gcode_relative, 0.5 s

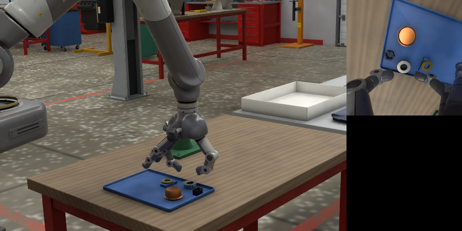R 491 -286 53, 0 1 -100, 0 100 1, 47, tips 0 -36 158, 30 124 157, 0 34 160, -30 124 157. Base. Camera -849 -1024 599, 84 49 -24, 50 -87 -4

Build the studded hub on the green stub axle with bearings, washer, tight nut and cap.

G91 G1 X-1.7 Y-0.6 Z-2.8 A0.0 B0.0 C0.0 S48.4
M100 (index) 0.0 -0.1 -1.1
